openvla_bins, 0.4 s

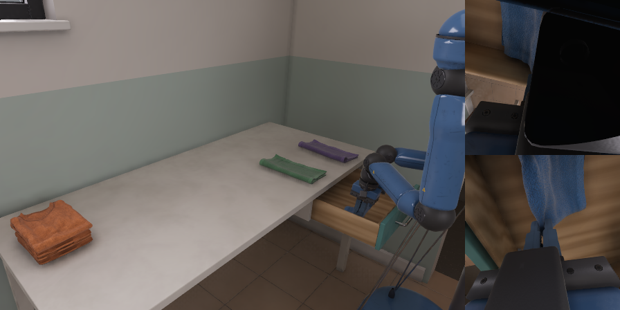R 567 195 1405, -10 88 46, -74 -37 56, 8. L 495 226 1331, -9 88 46, 75 37 -55, 9. Base. Camera 1484, 2 -92 -40

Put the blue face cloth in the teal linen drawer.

130 134 128 125 129 124 12 130 134 129 127 129 126 12 128 128 128
